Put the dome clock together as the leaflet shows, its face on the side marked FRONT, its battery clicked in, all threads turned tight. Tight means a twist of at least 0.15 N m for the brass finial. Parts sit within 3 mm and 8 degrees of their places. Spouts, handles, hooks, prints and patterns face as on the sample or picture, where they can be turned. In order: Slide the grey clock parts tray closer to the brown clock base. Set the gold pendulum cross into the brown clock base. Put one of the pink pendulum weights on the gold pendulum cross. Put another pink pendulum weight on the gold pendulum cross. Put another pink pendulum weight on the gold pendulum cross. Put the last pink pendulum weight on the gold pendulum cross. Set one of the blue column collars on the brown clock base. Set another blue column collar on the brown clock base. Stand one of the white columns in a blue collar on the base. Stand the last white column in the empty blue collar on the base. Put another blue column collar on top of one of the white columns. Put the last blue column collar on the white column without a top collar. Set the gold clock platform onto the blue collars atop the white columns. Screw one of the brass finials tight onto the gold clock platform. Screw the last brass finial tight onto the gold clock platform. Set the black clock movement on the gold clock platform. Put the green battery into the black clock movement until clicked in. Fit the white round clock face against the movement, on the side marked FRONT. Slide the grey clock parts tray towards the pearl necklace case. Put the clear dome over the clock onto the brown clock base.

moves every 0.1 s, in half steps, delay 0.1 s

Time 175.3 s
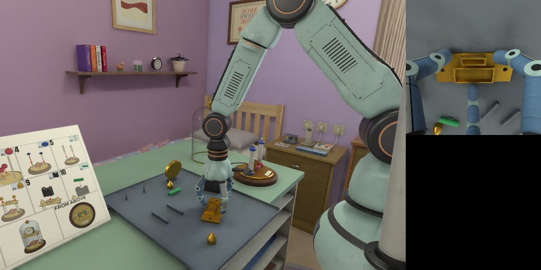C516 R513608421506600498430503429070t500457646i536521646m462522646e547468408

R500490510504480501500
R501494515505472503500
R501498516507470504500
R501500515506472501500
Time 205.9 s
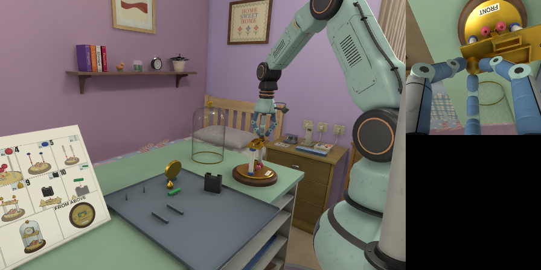C516 R562573500501600499405500470019t500481646i515509645m486507644e584460432

R500500500500396500500m501500500
R500502500500398500500
R500504500500396500500t500499500i501501500m498501501
R500502500500396500500
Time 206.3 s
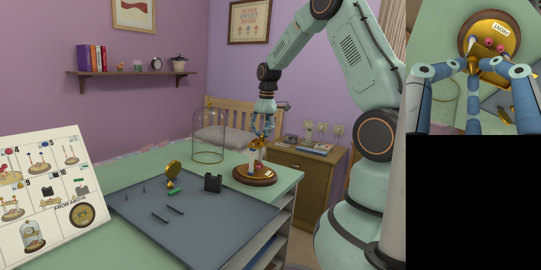C516 R562573500500600499453499412019t500481646i515509645m486508644e584460432

R500502500500404500500
R500502500500440500500i502501501m498501501
Ri502501501m498501501
Rt500499501m497501502
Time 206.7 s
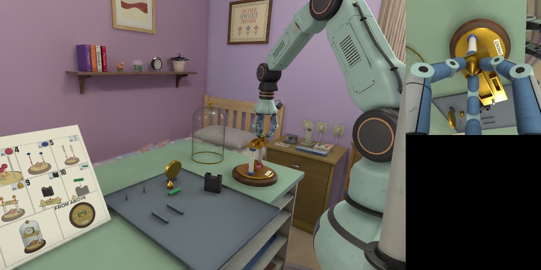C516 R562574500500600499508499400023t500480646i517510646m484509645e584461432

Ri502501501m498501501
Rt500503501i497498501m503499501
Rt500505500m504498500
Rt500505500i496497500
Rt500500499i495497500m504497500
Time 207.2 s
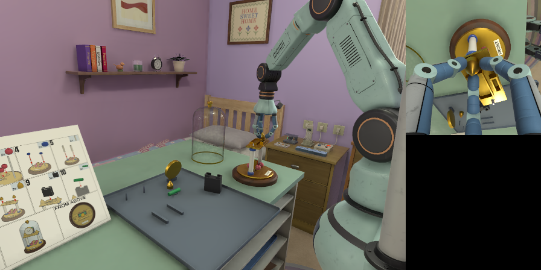C516 R562574500500600499507499400020t500482647i515509647m485509647e584461432

R500500498i495497500m502499500
Rt500505498i496497498m504498498
R500500500500506500500t500509497i494496496m507497496
R500500500500546500500
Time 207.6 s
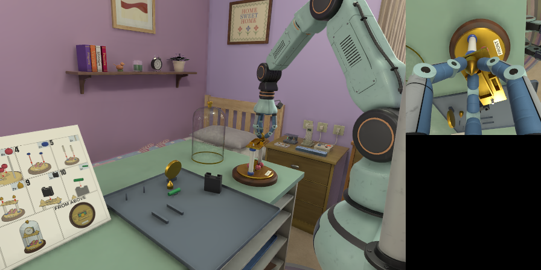C516 R562574500500600499507499400016t500482646i513507647m486508647e584460432

R500500500500588500500t500507498m505496497
R500500500500606500500
R500502500500610500500
R500502498500610500500
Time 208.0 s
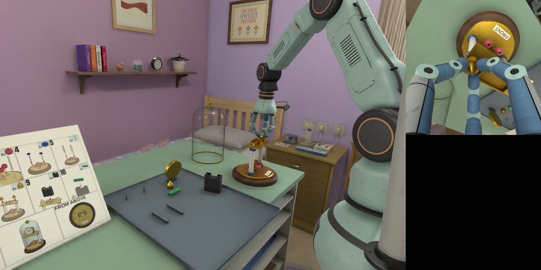C516 R562574500500600499437500423014t500484647i512507646m487508646e584460432

R500502498500610500500m505495497
R502504498500612500500
R502502498500612500500
R502502498500610500500
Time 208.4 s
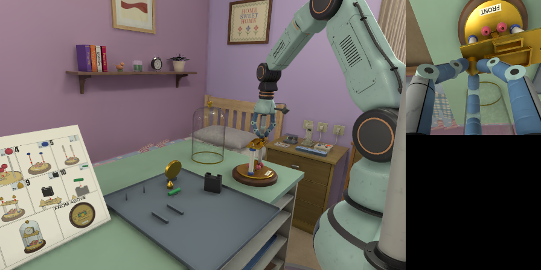C516 R562574500500600500400500495014t500484646i511508646m487508646e584460432

R502502498500610500500
R502502498500612500500
R502502498500612500500
R502502498500612502500
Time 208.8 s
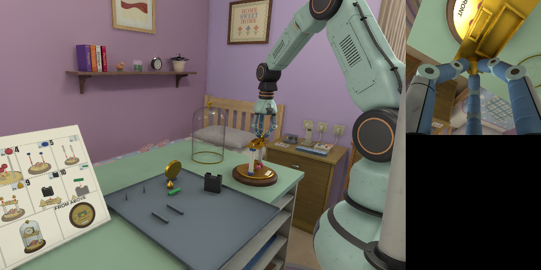C516 R562574500501600500429501571014t500485646i512508646m487509646e584460432

R502502498500610502500
R502502498498612500500t500504498m505493496
R502502498498612500500
R501502496500610500500
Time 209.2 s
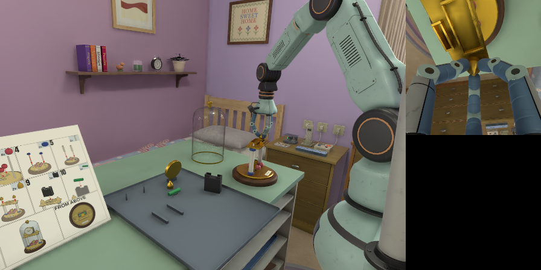C516 R562574500501600499494501600014t500485646i513508646m488509646e584461432

R501502496500610500500
R501502496500610500500i493496497m504494498
R500502498500610500500
R500502498500612500500
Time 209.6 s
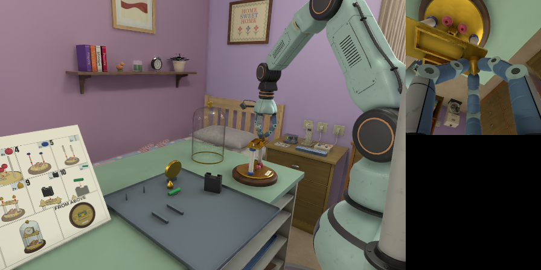C516 R562574500501600499570500571013t500485646i514508647m488507645e584461432

R500504498500610500500
R500504498500610500500i491497496
R500502498500610500500
R500502498500610500500m503497499
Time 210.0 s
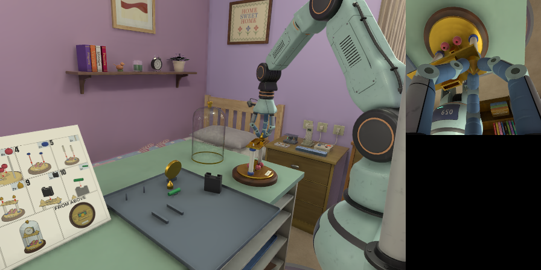C516 R562574500501600499600499496013t500485646i514507646m488506645e584461432

R500504498500610500500
R500504498500610500500
R500502498500602500500
R500502498500564500500
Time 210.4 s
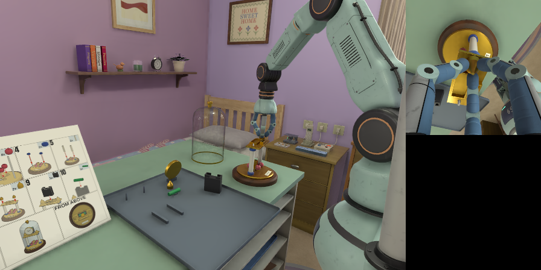C516 R562574500500600499564499424013t500484646i513507646m488506646e584461432

Rm504499498
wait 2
Rt500502499i497499498m502499499
R500504498500500500500t500499500i500499500m500499500
Rt500498500i502501500m498501500
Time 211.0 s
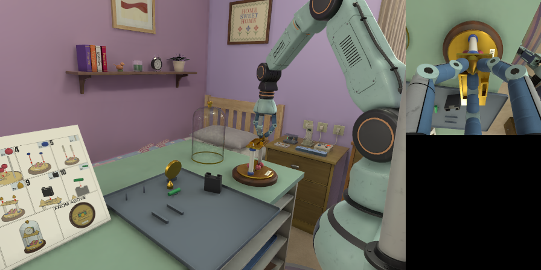C516 R562574500500600499548499413014t500483646i513507646m487506645e584460432

Rt500496500i503502500m496502500
Rt500496500i504503500m496503500
Ri503502500
hold
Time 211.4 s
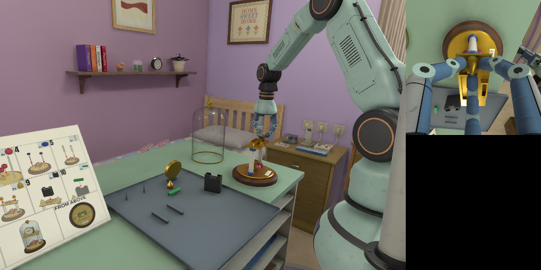C516 R562574500500600499548499413022t500479647i516509646m484508645e584461432

Ri502501500m498502501
R500498500500474500500
R500496500500430500500
R500496500500400500500i501501501m499501501
R500498500500392500500
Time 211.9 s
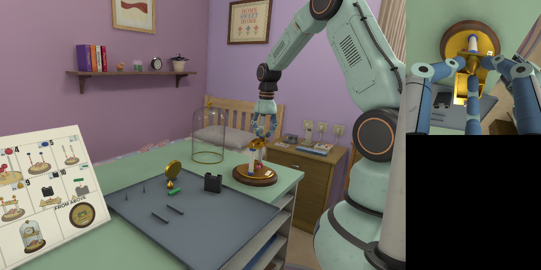C516 R562574500500600499568499427026t500479647i518510646m482510646e584460432

R500498500500392500500
R500498500500390500500
R500498500500390500500
R500500500500392500500
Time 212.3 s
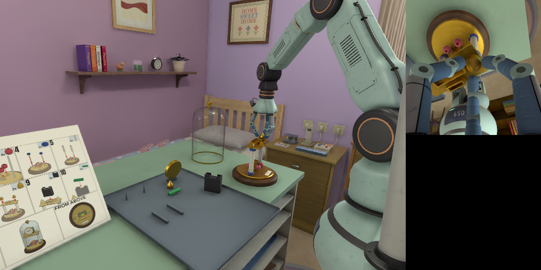C516 R562573500500600499599500512027t500479647i519511647m481510647e584460431

R500500500500392500500
R500500500500392500500
R500500500500388500500
R500500500500390500500
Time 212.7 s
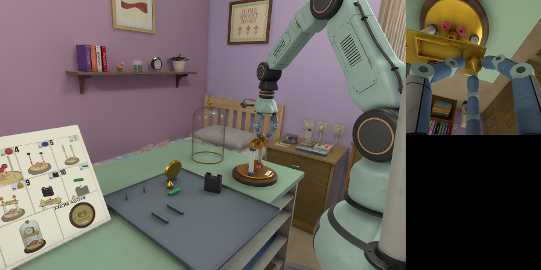C516 R562573500500600500567500575027t500479647i519511647m481510647e584460431

R500500500500390498500
R500500500498388498500
R500502500498390500500
R500502500500390500500
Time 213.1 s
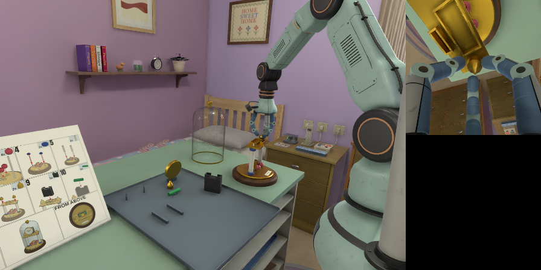C516 R562573500501600500490501599027t500479647i519511647m481510647e584460431

R500500500500390500500
R500498500500392500500
R500500500500392500500
R500500500500390500500
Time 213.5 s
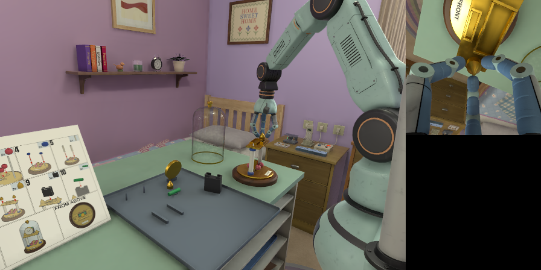C516 R562573500500600500419501559027t500479647i519511647m481510647e584460431

R500500500500390498500
R500500500500390498500
R500500500498388500500
R500500500498390500500
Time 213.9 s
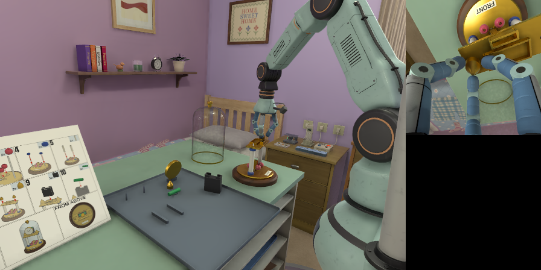C516 R562573500501600500402501480027t500479647i519511647m481510647e584460431

R500502500500392500500
R500502500500390500500
R500502500500388500500
R500502500500390500500
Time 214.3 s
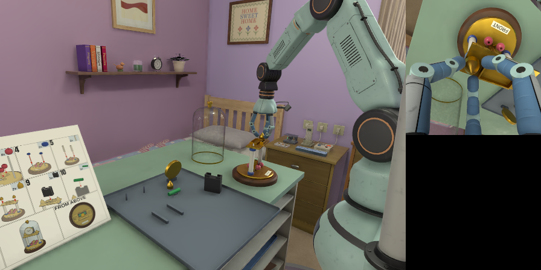C516 R562573500501600499449499414027t500479647i519511647m481510647e584460432

R500502500500414500500
R500502500500458500500
hold
hold
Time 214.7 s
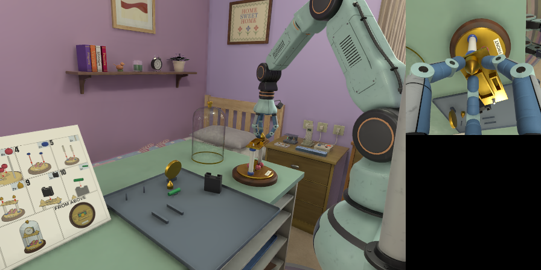C516 R562574500501600499506499400027t500479647i519511647m481510647e584460432

hold
Rt500505500i495497500m505498500
hold
Rt500505500i495497500m505497500
Rt500499500i495497500m505497500
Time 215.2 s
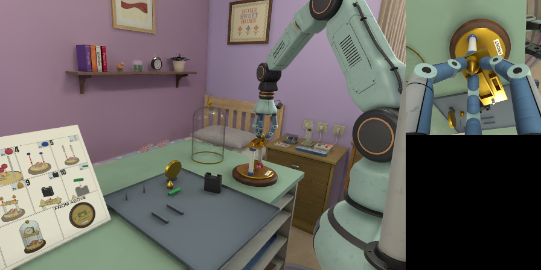C516 R562574500501600499506499400018t500482647i515508647m485508647e584460432

Ri495497500m505497500
Rt500502499i498499499m502499499
Rt500509497i493496496m507496496
Ri492496495m508496495
R500500500500524500500
